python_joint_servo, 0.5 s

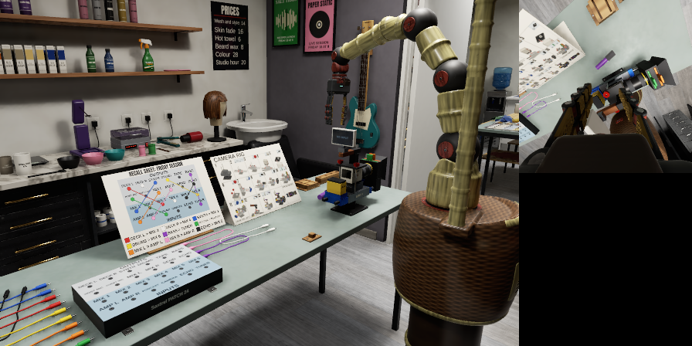R joints 22 13 17 79 5 74 11, 588 -203 392, -1 10 -100, -58 -81 -7, 54. Torso joints 238. Base. Camera -240 1340 629, 61 -74 -27, -77 -64 -1
arm.servo_j([0.392, 0.220, 0.297, 1.374, 0.090, 1.298, 0.200])
arm.gripper.move(0.054)
torso.move(0.238)
base.move(0.000, 0.000, 0.000)

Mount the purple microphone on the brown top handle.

arm.servo_j([0.437, 0.345, 0.378, 1.373, 0.158, 1.124, 0.472])
